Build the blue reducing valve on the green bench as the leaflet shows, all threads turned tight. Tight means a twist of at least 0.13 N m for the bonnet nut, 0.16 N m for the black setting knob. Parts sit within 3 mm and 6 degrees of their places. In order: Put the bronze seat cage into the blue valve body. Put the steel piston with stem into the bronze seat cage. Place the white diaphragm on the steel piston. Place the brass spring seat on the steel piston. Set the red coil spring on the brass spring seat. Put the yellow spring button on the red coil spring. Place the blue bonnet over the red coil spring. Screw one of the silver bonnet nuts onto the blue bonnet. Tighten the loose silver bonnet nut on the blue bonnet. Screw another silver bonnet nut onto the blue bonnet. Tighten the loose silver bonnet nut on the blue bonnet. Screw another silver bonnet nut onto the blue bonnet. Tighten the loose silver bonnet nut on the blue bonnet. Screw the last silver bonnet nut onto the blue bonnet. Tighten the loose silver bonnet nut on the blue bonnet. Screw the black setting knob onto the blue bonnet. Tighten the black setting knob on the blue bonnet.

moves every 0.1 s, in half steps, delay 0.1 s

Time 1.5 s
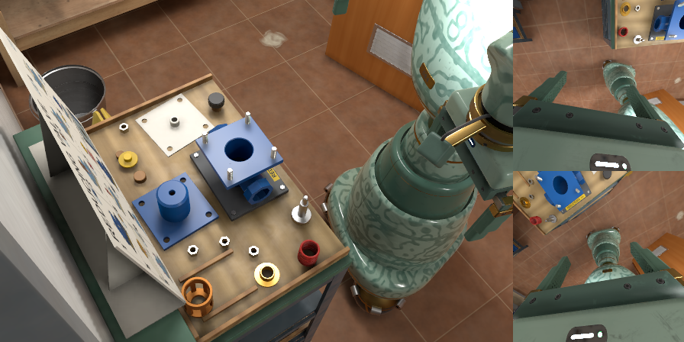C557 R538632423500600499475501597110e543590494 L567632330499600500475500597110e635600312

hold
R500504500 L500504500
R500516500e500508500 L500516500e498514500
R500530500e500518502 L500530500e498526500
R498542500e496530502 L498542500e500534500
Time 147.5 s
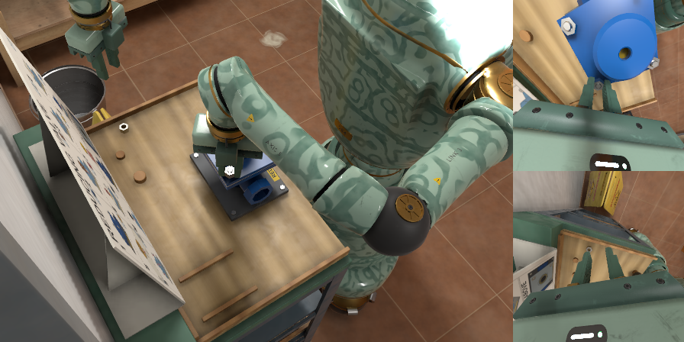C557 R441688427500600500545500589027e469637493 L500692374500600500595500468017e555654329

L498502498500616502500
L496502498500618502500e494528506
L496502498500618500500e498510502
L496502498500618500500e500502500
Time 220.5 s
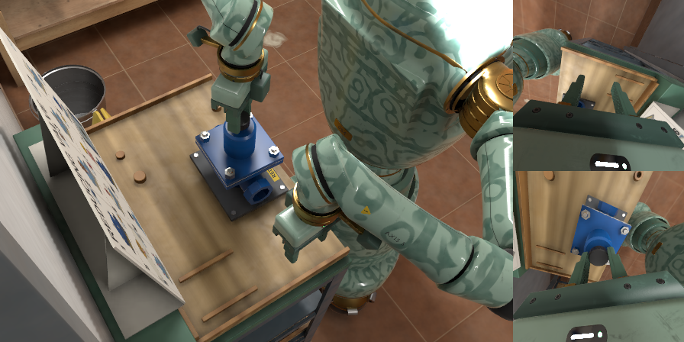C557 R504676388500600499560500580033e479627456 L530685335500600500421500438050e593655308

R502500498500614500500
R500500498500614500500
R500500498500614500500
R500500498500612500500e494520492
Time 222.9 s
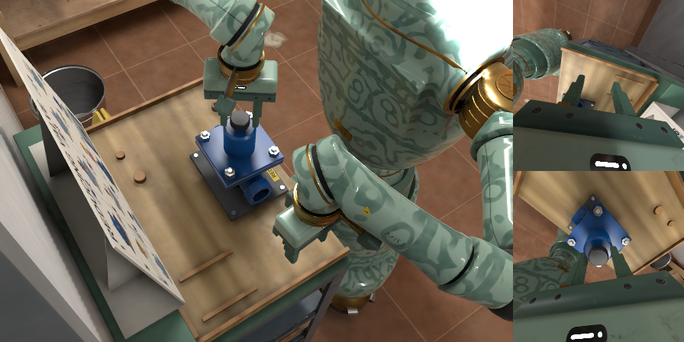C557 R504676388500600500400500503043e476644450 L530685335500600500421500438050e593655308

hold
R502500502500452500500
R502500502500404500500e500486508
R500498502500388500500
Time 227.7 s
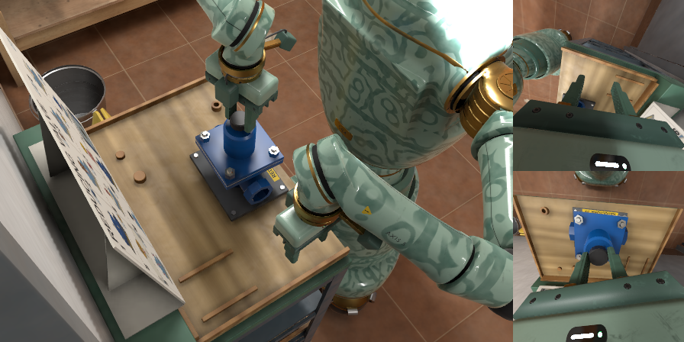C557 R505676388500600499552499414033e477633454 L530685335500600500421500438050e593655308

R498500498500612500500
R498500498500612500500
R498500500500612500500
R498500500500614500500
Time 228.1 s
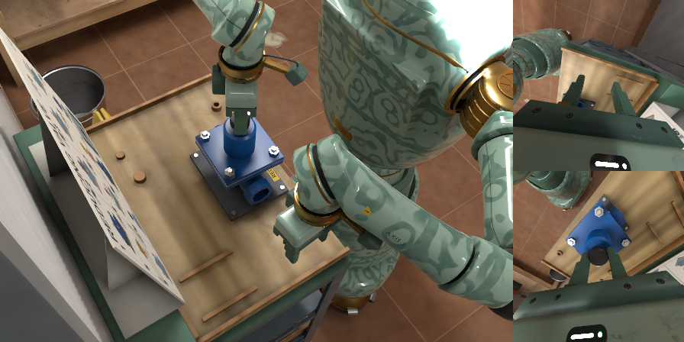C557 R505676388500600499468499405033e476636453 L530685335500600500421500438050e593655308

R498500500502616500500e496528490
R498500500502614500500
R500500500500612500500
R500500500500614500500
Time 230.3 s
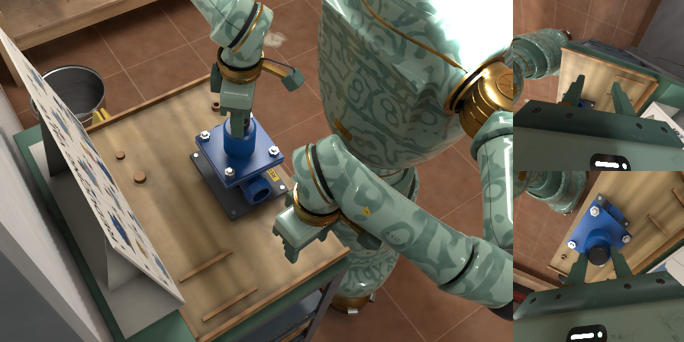C557 R504676388501600500508500400043e477635454 L530685335500600500421500438050e593655308

R500500502498394500500
R500498502500392500500
R500498500500392500500
R502498500500394500500
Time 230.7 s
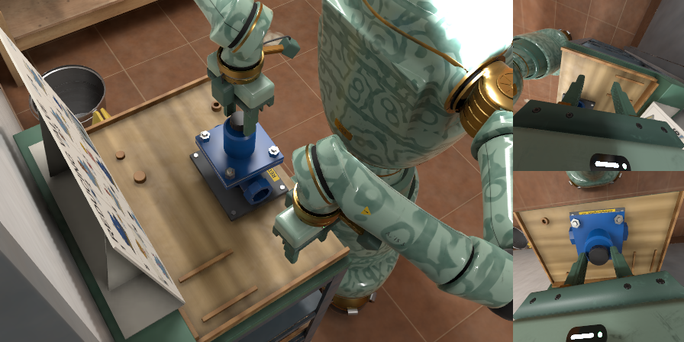C557 R504676388500600500579500438043e478631455 L530685335500600500421500438050e593655308

R502498500498394500500
R500498502498392500500
R500500502500392500500
R500500500500394500500
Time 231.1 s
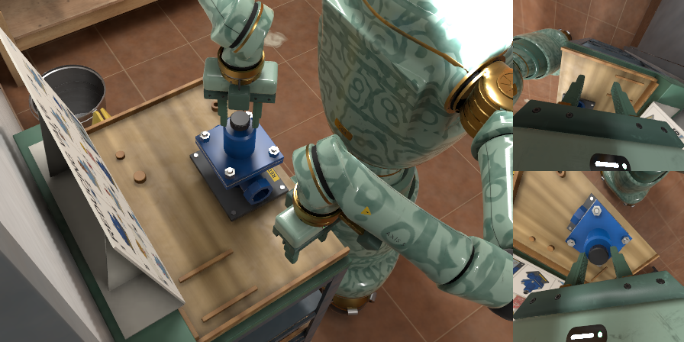C557 R504676388500600499599500515043e479628456 L530685335500600500421500438050e593655308

R502500500500392500500
R502498500500392500500e502494504
R500498502500394498500
R500498502500394498500
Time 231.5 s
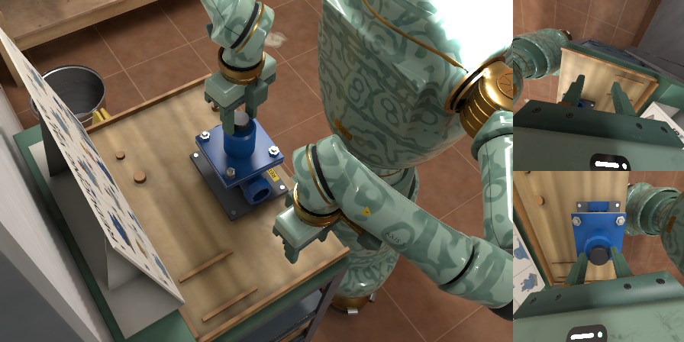C557 R504676388500600500556500583043e479626456 L530685335500600500421500438050e593655308

R500498500498394500500
R502498500498400500460
R502498502500440500460
R500500500500480500467
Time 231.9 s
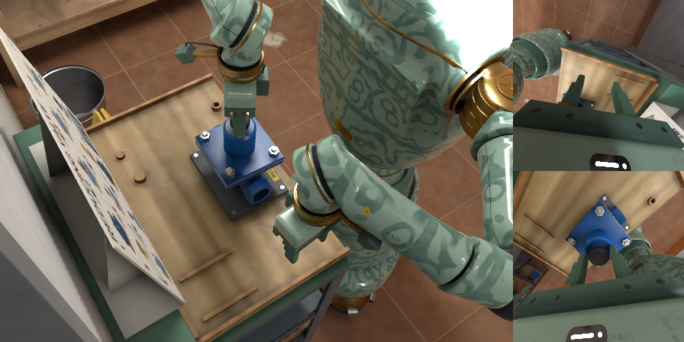C557 R504676388500600499485501599033e480625457 L530685335500600500421500438050e593655308

hold
R500500500500508500500
R500500500500546500500
R500500500500588500500
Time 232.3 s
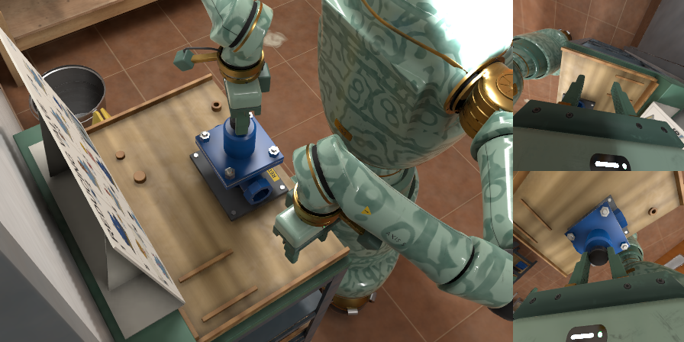C557 R504676388500600499488501599033e480625457 L530685335500600500421500438050e593655308

R500500500502606500500
R500500500502610500500e494514498
R500500500502608500500
R500500500502610500500
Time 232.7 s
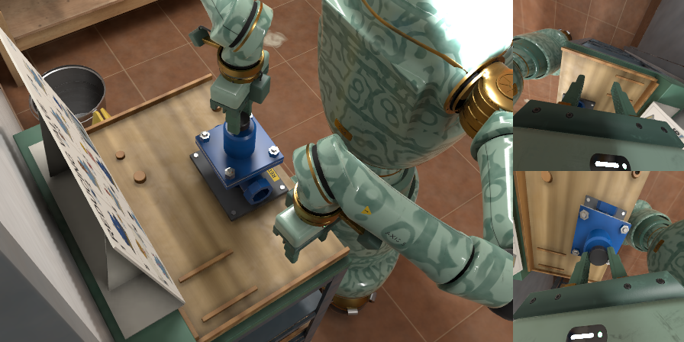C557 R504676388500600499563500578033e479627456 L530685335500600500421500438050e593655308

R500500498500610500500
R500500498500610500500
R500500498502610500500
R500500498500610500500
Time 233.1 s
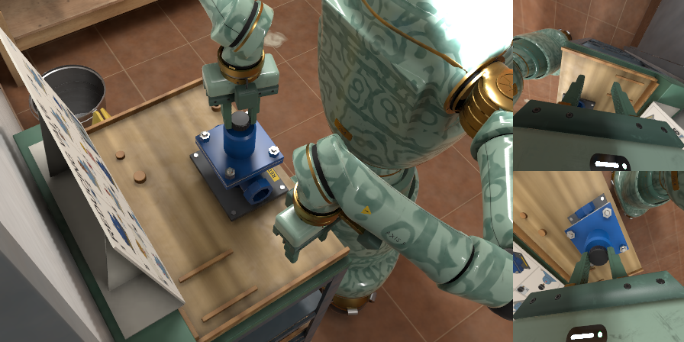C557 R504676388500600499600500506033e478629455 L530685335500600500421500438050e593655308

R500500498500610500500
R500500498500610500500e494518494
R500500498500608500500
R498500498500608500500
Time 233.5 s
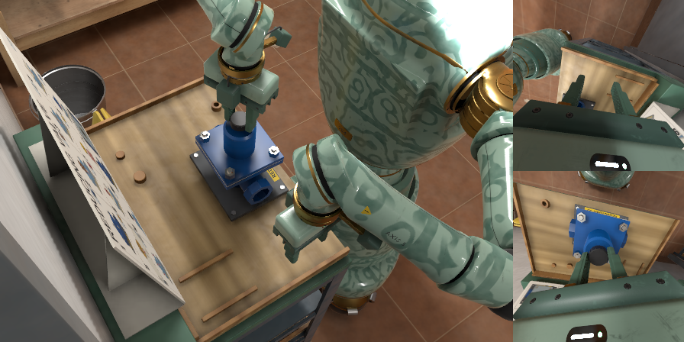C557 R505676388501600500571499430033e477633455 L530685335500600500421500438050e593655308

R498500498500610500500
R498500500500608502500
R498500500502610502500
R498500500502610500500e496526490
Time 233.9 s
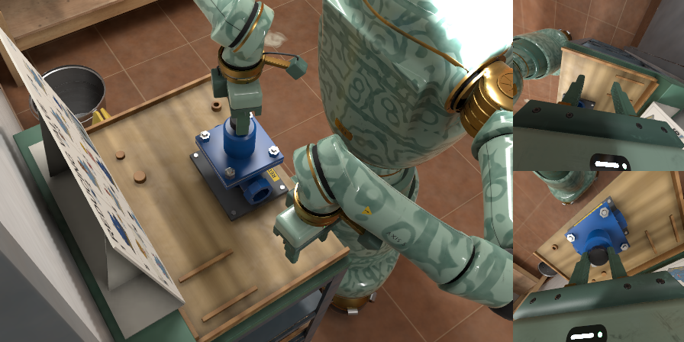C557 R505676388500600499496499400033e476636454 L530685335500600500421500438050e593655308

R498500500500610500500
R500500500500604500500
R500500500500564500500
R500500500500526500500
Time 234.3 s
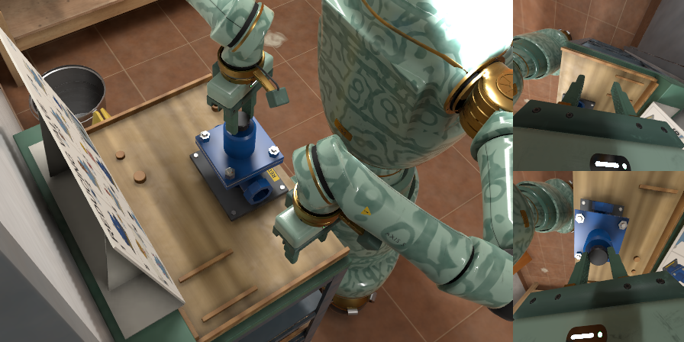C557 R504676388500600499427500431033e476640452 L530685335500600500421500438050e593655308

R500500500
hold
R500500500500510500500
R500500500502548500500
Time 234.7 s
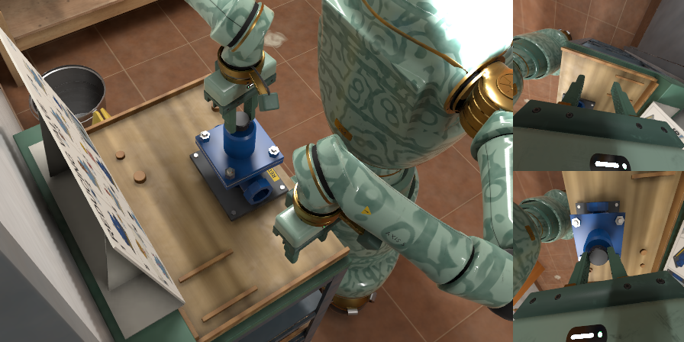C557 R504676388500600499425500434033e476640452 L530685335500600500421500438050e593655308

R500500500502582500500
R500500500500562500500
hold
hold
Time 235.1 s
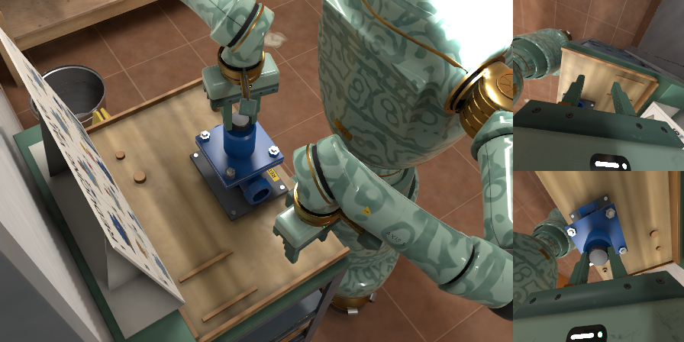C557 R504676388500600499405500469033e475642452 L530685335500600500421500438050e593655308

hold
R500500500500502500510
hold
hold
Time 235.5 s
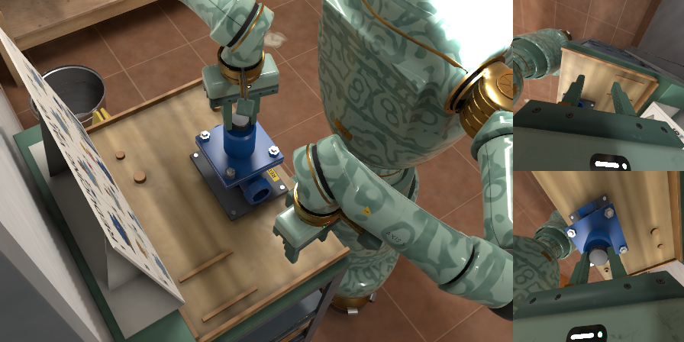C557 R504676388500600499405500469043e475642452 L530685335500600500421500438050e593655308

hold
R502484502
R500458504
R492450516500500500527
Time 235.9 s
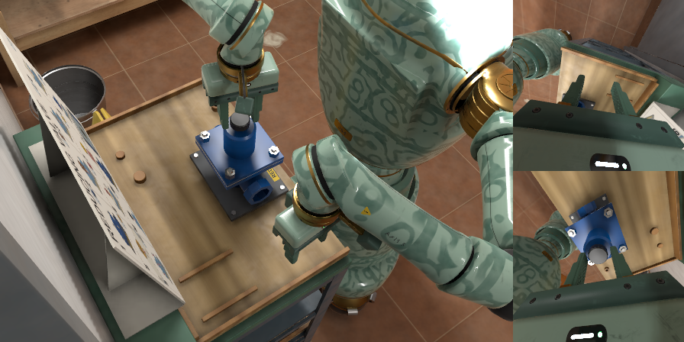C557 R504671389500600499405500470056e476639452 L530685335500600500421500438050e593655308

R477464537
R463480559
R452494575
R450504583
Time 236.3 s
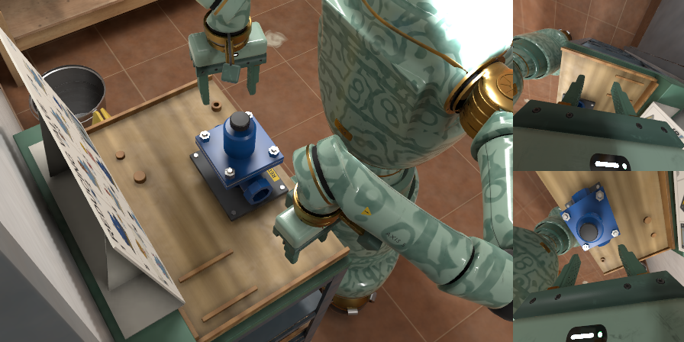C557 R496667400500600499405500470070e472637464 L530685335500600500421500438050e593655308

R448506587
R448506587
R448506585
R448506585
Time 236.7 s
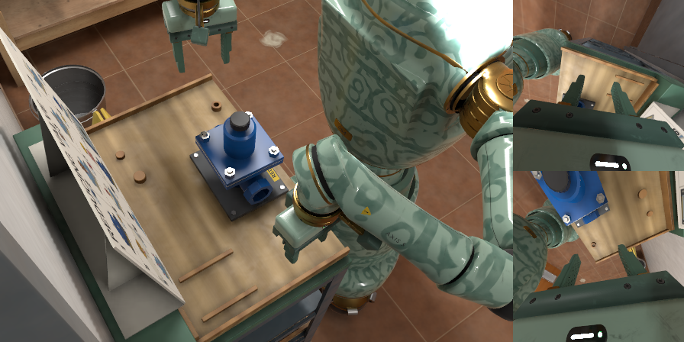C557 R485669419500600499405500470070e468639486 L530685335500600500421500438050e593655308

R448504585
R454504577
R465504561
R477502537
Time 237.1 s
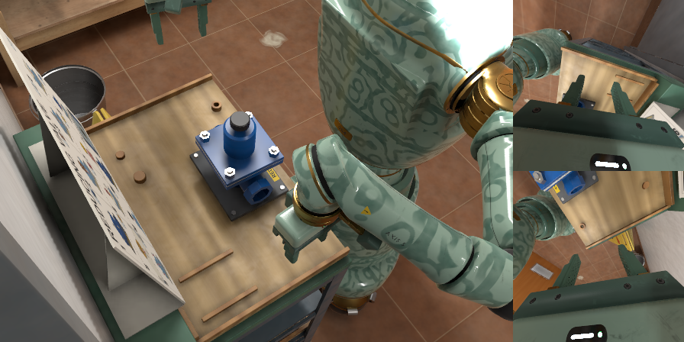C557 R475670435500600499405500470070e470640503 L530685335500600500421500438050e593655308

R490500516
hold
hold
hold
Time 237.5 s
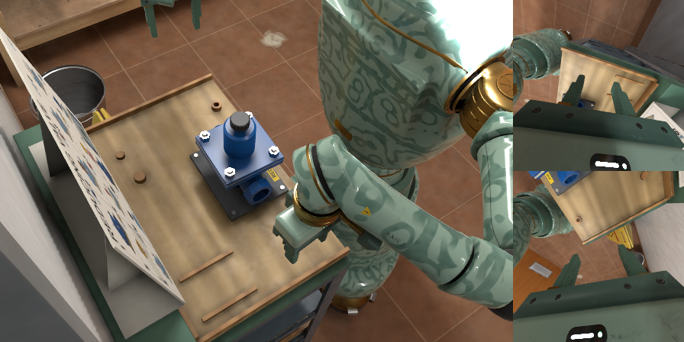C557 R473670437500600499405500470070e470640505 L530685335500600500421500438050e593655308

hold
hold
hold
hold
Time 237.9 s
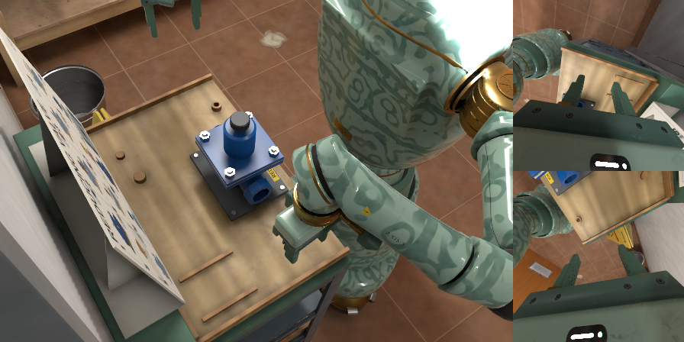C557 R473670437500600500405500470070e470640505 L530685335500600500421500438050e593655308

hold
hold
hold
hold
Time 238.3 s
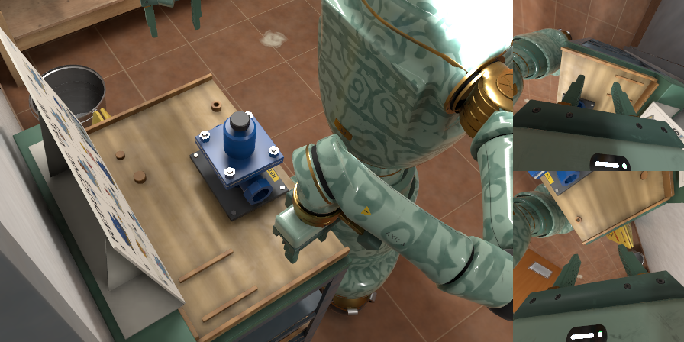C557 R473670437500600500405500470070e470640505 L530685335500600500421500438050e593655308

done
